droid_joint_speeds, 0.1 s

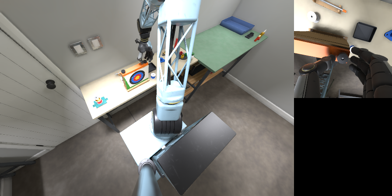R joints 35 23 12 110 -6 48 62, 604 -255 260, 0 0 -100, 15 -99 1, 45, tips 0 -35 176, 30 32 178, 0 33 178, -30 32 178. Torso joints 680. Base. Camera -6 164 864, 40 -29 -87, -59 -81 0

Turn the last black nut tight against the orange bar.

[0.18, 0.02, 0.27, 0.01, -0.26, 0.02, -1.43, 0.71, 0.000, 0.000, 0.000, 0.000, 0.000, 0.000, 0.000, 0.000, 0.000, 0.000, 0.000, 0.000, 0.000, 0.000, 0.000, 0.00]
